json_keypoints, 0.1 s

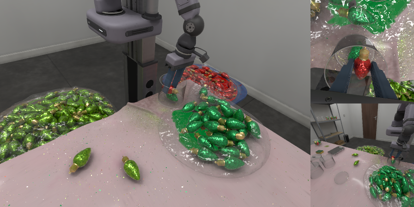R 5 376 67, 14 -13 -98, 99 8 13, 41. Camera 485 831 535, -51 -57 -65, -78 62 6
{"arm": {"points": [-11.7, 391.4, 184.4, -24.6, 373.5, 62.6, 35.6, 378.5, 70.7]}}

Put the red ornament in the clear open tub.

{"arm": {"points": [-11.7, 391.3, 184.6, -28.0, 373.1, 62.3, 39.0, 378.7, 71.4]}}
